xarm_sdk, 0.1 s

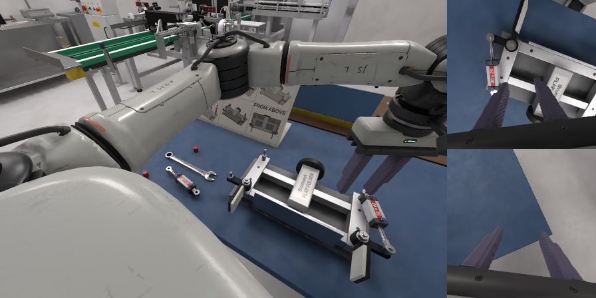R 436 -349 143, 38 -3 -92, -28 -96 -8, 70. L 508 42 145, 1 0 -100, -69 73 -1, 48. Base. Camera 127 61 481, 50 54 -67, 73 -68 0
right.set_servo_cartesian([436.4, -348.9, 143.2, -174.8, -21.9, -18.1])
right.set_gripper_position(467)
left.set_servo_cartesian([508.3, 42.1, 145.0, -179.5, 0.2, -136.5])
left.set_gripper_position(321)
base.move(0.0, 0.0, 0.0)

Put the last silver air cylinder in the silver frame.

right.set_servo_cartesian([436.2, -349.0, 143.3, -174.9, -21.9, -18.1])
left.set_servo_cartesian([479.2, 87.9, 150.0, -180.1, 0.2, -130.0])
